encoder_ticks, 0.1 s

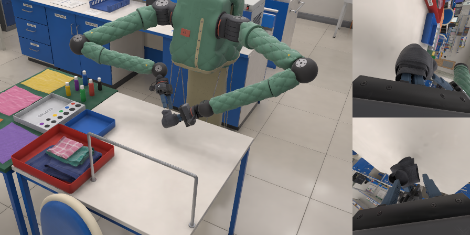R joints 74 37 -102 138 22 -61 20, 533 66 141, 48 55 -68, -84 7 -54, 55. L joints 94 59 -130 127 153 0 173, 593 123 105, 25 -83 -50, -4 -52 85, 3. Torso joints 726. Base. Camera 2056 918 1242, -74 -39 -56, -49 87 4
2894,2473,882,3616,2298,1358,2280,55,3122,2718,567,3490,3792,2049,4021,3,726,0,0,2048

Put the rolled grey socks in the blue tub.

2962,2490,872,3595,2469,1435,2210,59,3123,2718,567,3491,3792,2049,4022,0,726,0,0,2048
